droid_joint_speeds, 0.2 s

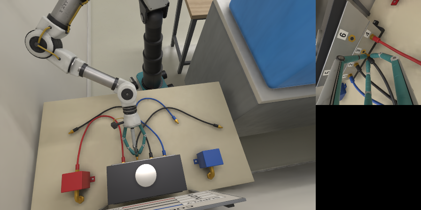R joints 26 61 -66 109 -5 -58 -88, 610 -366 918, 73 -20 -65, -62 18 -76, 13, tips 0 -12 199, 12 6 199, -12 6 199. Torso joints 506. Base. Camera 731 -354 1716, -35 21 -91, 42 90 5

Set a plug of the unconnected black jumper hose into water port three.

[0.07, -0.05, 0.01, -0.11, 0.06, 0.06, -0.06, 1.00, 0.000, 0.005, 0.001, 0.000, 0.000, 0.000, 0.000, 0.000, 0.000, 0.000, 0.000, 0.000, 0.00]
